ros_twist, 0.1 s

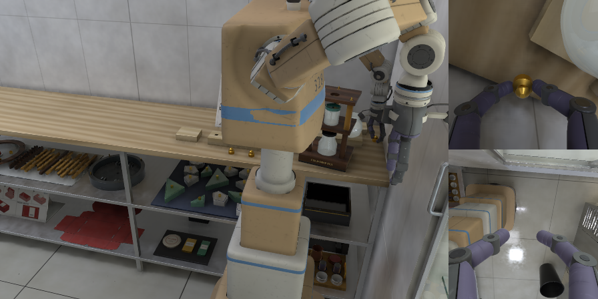R 265 -330 421, 0 0 -100, 3 -100 0, 33, tips 0 -25 146, 0 24 147. L 358 564 49, 11 7 -99, -50 86 0, 20, tips 0 18 145, 0 -19 146. Base. Camera 111 -1041 838, -22 84 -49, 97 25 0

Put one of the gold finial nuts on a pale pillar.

right_twist: {linear: {x: 0.000, y: 0.000, z: 0.000}, angular: {x: 0.00, y: 0.00, z: 0.00}}
right_gripper: {position: 0.033}
right_thumb: {thumb_x: 0.000, thumb_y: 0.000, thumb_z: 0.000}
right_index: {index_x: 0.000, index_y: 0.000, index_z: 0.000}
left_twist: {linear: {x: -0.003, y: 0.004, z: 0.194}, angular: {x: 0.00, y: 0.00, z: 0.00}}
left_gripper: {position: 0.005}
left_thumb: {thumb_x: 0.000, thumb_y: 0.000, thumb_z: 0.000}
left_index: {index_x: 0.000, index_y: 0.000, index_z: 0.000}
cmd_vel: {linear: {x: 0.000, y: 0.000}, angular: {z: 0.00}}
